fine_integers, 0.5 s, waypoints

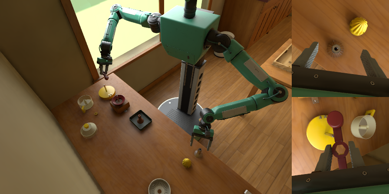R 499 -465 221, 49 6 -87, 86 -17 48, 34. L 537 416 100, 47 17 -87, 34 -94 0, 88. Base. Camera 1056 524 1126, -47 -46 -76, -63 77 -8
49917,-46539,22131,21154,18190,6144,3356,53711,41569,10032,-29083,-5165,-7800,8778,0,0,0

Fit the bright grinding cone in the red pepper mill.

49914,-46561,22153,21161,18191,6152,2012,54232,42677,4402,-26426,-10943,-7104,8778,7,-6,-1
